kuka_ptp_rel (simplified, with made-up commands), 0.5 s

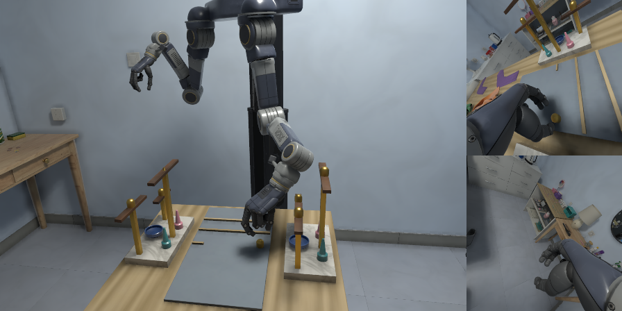R joints 86 31 -46 135 47 -113 -2, 331 -330 393, 0 0 -100, 100 0 0, 30, tips 15 24 125, 24 70 126, 7 69 125, -10 40 66, -21 39 59. L joints 88 15 -25 67 44 -75 -86, 308 503 69, 0 0 -100, -98 22 0, 36, tips 15 -21 124, 24 -72 125, 6 -72 125, -10 -40 66, -21 -39 60. Torso joints 741. Base. Camera 803 1185 605, -49 -80 -34, -84 54 -5

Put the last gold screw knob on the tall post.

L: PTP_REL {A1 -1.27, A2 0.82, A3 0.47, A4 -7.07, A5 1.58, A6 4.87, A7 -4.05}
L: GRIP(35.9)
